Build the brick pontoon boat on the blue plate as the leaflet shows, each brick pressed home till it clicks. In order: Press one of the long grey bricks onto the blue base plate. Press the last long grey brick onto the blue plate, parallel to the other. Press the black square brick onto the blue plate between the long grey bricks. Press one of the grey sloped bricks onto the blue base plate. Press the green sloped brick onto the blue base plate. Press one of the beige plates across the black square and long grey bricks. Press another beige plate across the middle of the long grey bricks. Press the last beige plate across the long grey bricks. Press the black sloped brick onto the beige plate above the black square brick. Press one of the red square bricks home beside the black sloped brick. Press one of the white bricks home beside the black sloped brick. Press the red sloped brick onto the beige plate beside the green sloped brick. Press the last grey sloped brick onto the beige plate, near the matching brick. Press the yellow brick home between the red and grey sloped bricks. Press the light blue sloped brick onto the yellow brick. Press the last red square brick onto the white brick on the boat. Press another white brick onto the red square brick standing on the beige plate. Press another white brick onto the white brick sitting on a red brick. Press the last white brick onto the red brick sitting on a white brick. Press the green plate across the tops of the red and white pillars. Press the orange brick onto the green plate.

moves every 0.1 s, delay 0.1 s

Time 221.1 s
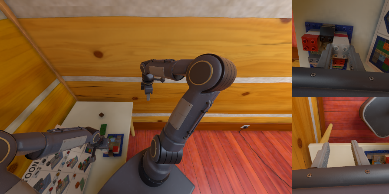C547 R504626366500600500506500400043e543538304 L433677297500600500400500497030e419551259

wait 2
L500500499500500500513
hold
L500499499
hold
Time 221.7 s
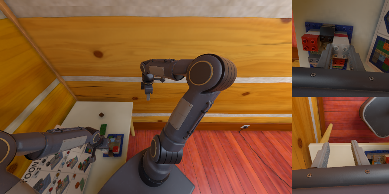C547 R504626366500600500506500400043e543538304 L433677297500600500400500497030e419551259

hold
hold
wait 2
L500488499
L499476500500500500497
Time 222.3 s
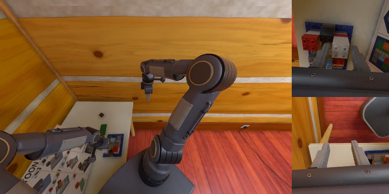C547 R504626365500600500506500400043e543538304 L433675297500600500400500497043e419550257

L491472508500501500500
L482474518
L471476529500503500500
L464480537500504500500
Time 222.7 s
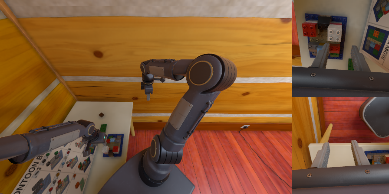C547 R504626366500600500506500400043e543538304 L425663305500600500400500500043e414548251

L460485541500504501500
L460489542500505501500
L459489543501506500500
L459489543501505500500
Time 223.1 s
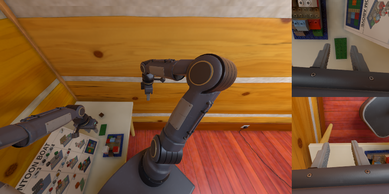C547 R504626366500600500506500400043e543538304 L410659321500600499400500506040e409554256

L458488543501505501500
L458488541501505501500
L456488534501505500500
L455488525501506500500
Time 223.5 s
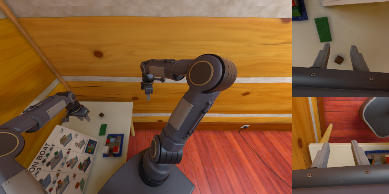C547 R504626365500600500506500400043e543538304 L390653341501600500401501515040e403569268

L454488509501506501500
L456489493501505501500
L457490476500505501500
L459491463500505500500
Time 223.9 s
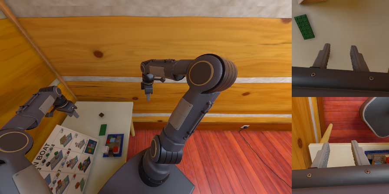C547 R504626365500600500506500400043e543538303 L373649341500600500403500522040e399575269

L460493455501505500500
L463496453501505500500e479489464
L466505455500506501500
L472516462500506500500
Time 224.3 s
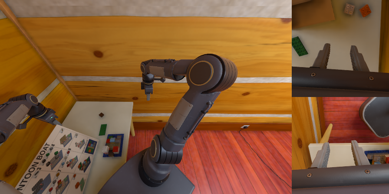C547 R504626365500600500506500400043e543538304 L354648321500600501405500531040e389570253

L478529470499505500500
L484540479500505500500
L491551487500505500500
L497554494500505500500
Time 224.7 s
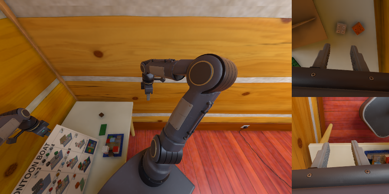C547 R504626365500600500506500400043e543538304 L347661311501600500408500538040e384573248

L500551498500505501500
L501543499500504501500
L501530500500503500500
L500520500
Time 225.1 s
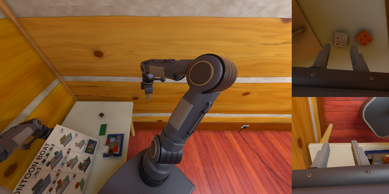C547 R504626365500600500506500400043e543538304 L347682311500600500410501544040e380583251

L500511499
hold
hold
hold
hold
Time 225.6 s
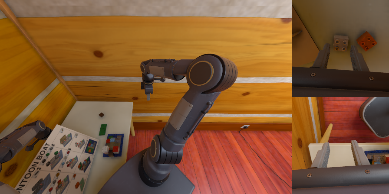C547 R504626365500600500506500400043e543538304 L347687311501600500411501545040e379586253

L501501499500500500505
L500505499
L500509499
L500512500
L501514500
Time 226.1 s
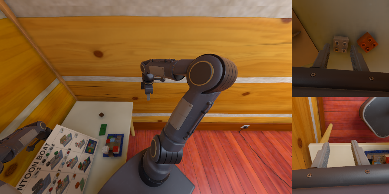C547 R504626365500600500506500400043e543538304 L347690311501600500411501545045e379589254

L500513499
L500508499
hold
hold
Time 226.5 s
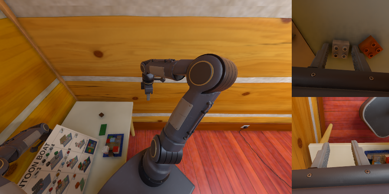C547 R504626365500600500506500400043e543538304 L347694311501600500411501545045e378592254

L501499499501500501460
L501499499501500500460
L500499499500500500460
hold
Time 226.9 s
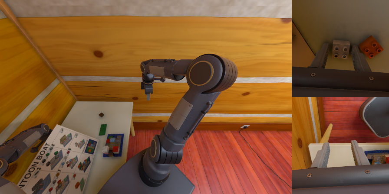C547 R504626365500600500506500400043e543538304 L347694311500600500411500545045e378591254

hold
L501499499500500500469
hold
hold
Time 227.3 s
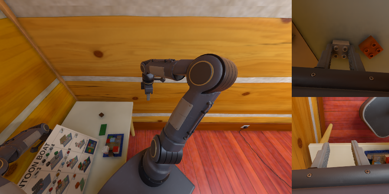C547 R504626365500600500506500400043e543538304 L347694311500600500411500545030e378591254

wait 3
L500486500
L500471500
L501455499500496500500
L501445499500491500500
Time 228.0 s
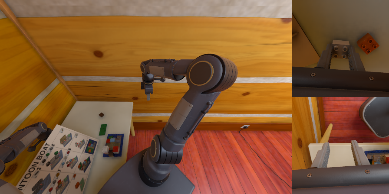C547 R504626365500600500506500400043e543538304 L346688311500600500411500545030e379587253

L501437499500486500500
L501435499500482500500
L503436501500478499500
L507441504500476499500
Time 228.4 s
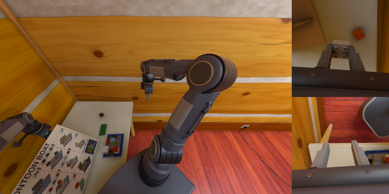C547 R504626365500600500506500400043e543538304 L347659311500600500403500522030e386570248

L515451509500476500500
L525463515500476500500
L535481523499476500500e516492513
L545494529500476500500
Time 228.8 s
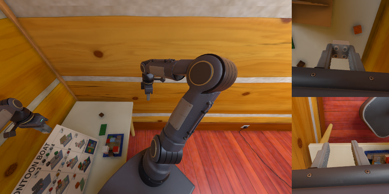C547 R504626365500600500506500400043e543538304 L353641315500600501400500491030e392564249

L552507529500476500500
L555513523500476500500
L559517513500476499500
L561517501501475499500
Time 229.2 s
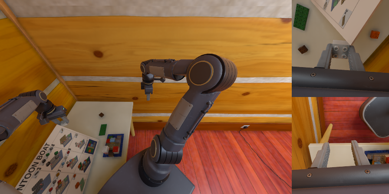C547 R504626365500600500506500400043e543538304 L378644328500600500412499452030e403560257

L560517488501475500500
L557517479500476500500
L556517473500476500500
L555517471500475499500
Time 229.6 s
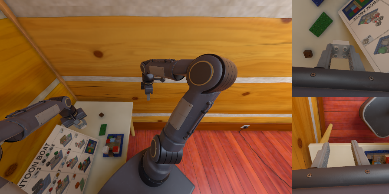C547 R504626365500600500506500400043e543538304 L400651323500600500432500426030e411553256

L556517469500475499500
L554517469500476500500
L555517469500475500500
L553517471500476499500
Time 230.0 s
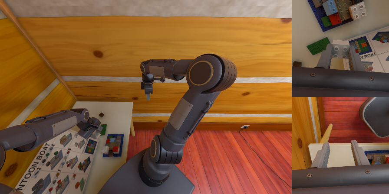C547 R504626365500600500506500400043e543538304 L424659311499600500463500407030e424546253

L546516474500478499500
L538515478500481500500
L527514485500487500500
L516512491500493499500
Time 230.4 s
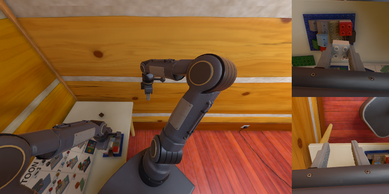C547 R504626366500600500506500400043e543538304 L444666299499600500496500400030e438543254

L508507495500496499500
L503502497
hold
hold
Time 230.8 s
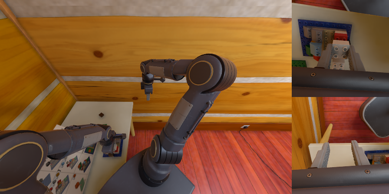C547 R504626366500600500506500400043e543538304 L449670297500600500503500400030e442544256

hold
L500505499
L499511499500501500500
L499512499
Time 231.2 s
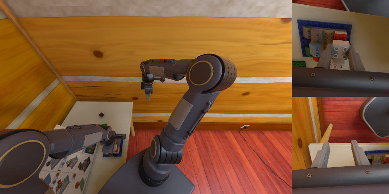C547 R504626366500600500506500400043e543538304 L449671297500600500503500400030e442544257

L500510499
L500507499500500500500
L500505499
L500504499
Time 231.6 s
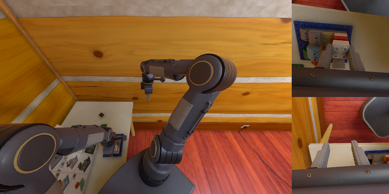C547 R504626366500600500506500400043e543538304 L449675297500600500502500400030e443547261

L500504499
L500505499
L500508499
L500510499
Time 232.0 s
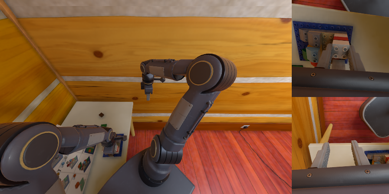C547 R504626366500600500506500400043e543538304 L449677297500600500502500400030e443548262

L500510499
hold
hold
L500506499
L500502498
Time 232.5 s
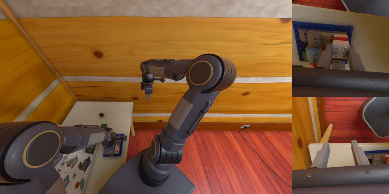C547 R504626366500600500506500400043e542538305 L449677298500600500502500400030e443548263

L500501498
hold
hold
hold
L500500499500500500513
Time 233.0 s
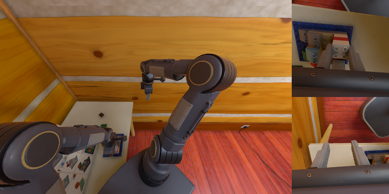C547 R504626366500600500506500400043e543538304 L449677297500600500502500400030e443548263

hold
L500499499
hold
hold
hold
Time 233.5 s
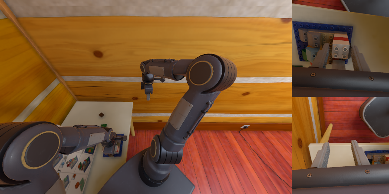C547 R504626366500600500506500400043e543538304 L449677297500600500502500400043e443548262

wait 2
L499488499500500500540
L498476500500500500540
L491475509500500500540e488491485
L481482520500499500540
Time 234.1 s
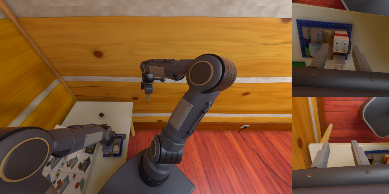C547 R504626366500600500506500400043e543538304 L448670298500600500502500400055e442545259

L469493532500498500540
L461502540500498500534
L456507545
L455510546501498500500
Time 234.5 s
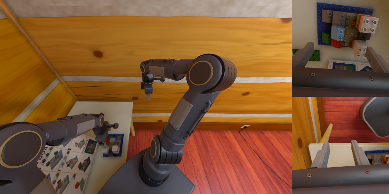C547 R504626366500600500506500400043e543538304 L434668313500600499505499400110e434548261

L457514544501498500500
L460519542501498501500
L467525535501498501500
L476529524501498500500
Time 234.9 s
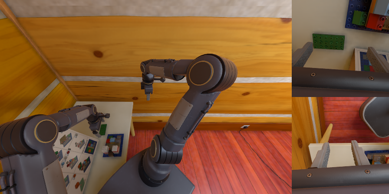C547 R504626365500600500506500400043e543538304 L416676333500600499508499400110e425562274

L486527513
L495522505501499501500
L499512501
L500503500
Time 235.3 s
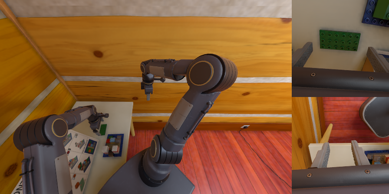C547 R504626365500600500506500400043e543538303 L411686338500600500510500400110e422574281

hold
hold
L500510499
L500520499
L500522499
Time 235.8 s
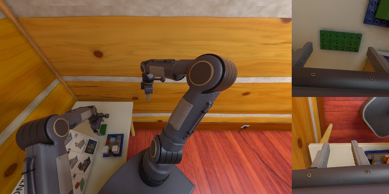C547 R504626365500600500506500400043e543538304 L411690338499600500510500400110e422577283

L500518500
L500510499
hold
L500499499
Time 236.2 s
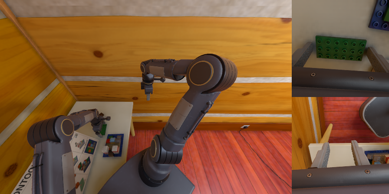C547 R504626365500600500506500400043e543538304 L411696338499600500510500400110e422581285

L500499499500500500460
L500499499500500500460
L500499499500500500460
hold
L500499499500500500460
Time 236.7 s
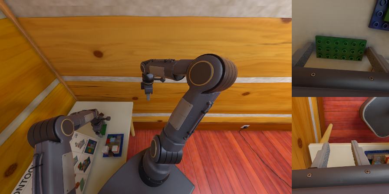C547 R504626365500600500506500400043e543538304 L411696338499600500510500400101e422581285

L500500499500500500490
L500500499500500500490
L500500499500500499490
hold
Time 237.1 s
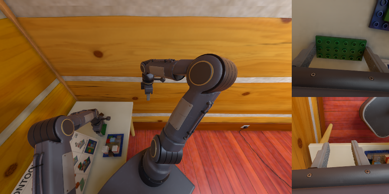C547 R504626365500600500506500400043e543538304 L411696339499600500510500400095e422581285

L500500499500500500500
hold
hold
hold
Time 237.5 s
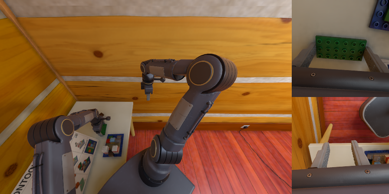C547 R504626365500600500506500400043e543538304 L411696339500600500510500400095e421581285

L501488497500501500500
L504477493500504500500
L510471487500510500500e498474485
L516471479500518500500e498471481
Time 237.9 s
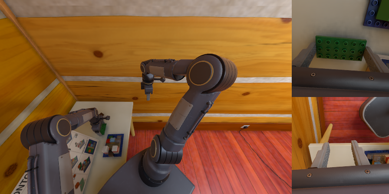C547 R504626365500600500506500400043e543538304 L412690337500600500505500400095e422577283

L518475474500527500500
L520478472500534500500
L521480471500536500500
L523481470500538500500
